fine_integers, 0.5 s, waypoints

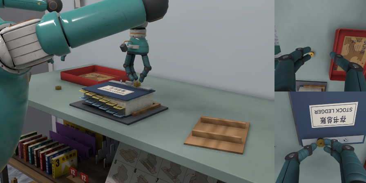R 536 -181 112, 0 0 -100, -2 100 0, 17, tips 0 -18 145, 12 17 146, -12 16 146. L 515 287 122, -1 1 -100, 100 2 -1, 50, tips 0 34 145, 12 -33 147, -12 -33 146. Base. Camera -376 -979 406, 72 63 -28, 66 -75 1
53634,-18056,11185,-299,31410,2,1707,0,-1769,14506,1152,1659,14647,-1151,1638,14647,51528,28746,12225,-21856,-22402,-39,5023,0,3442,14522,1152,-3281,14652,-1151,-3300,14630,0,0,0

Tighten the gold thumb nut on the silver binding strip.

53860,-17905,11063,-17033,26380,-25,1811,0,-1846,14510,1152,1667,14659,-1151,1652,14662,51548,28741,12175,-21853,-22400,-35,5064,0,3452,14518,1152,-3334,14656,-1151,-3335,14634,1,4,-4
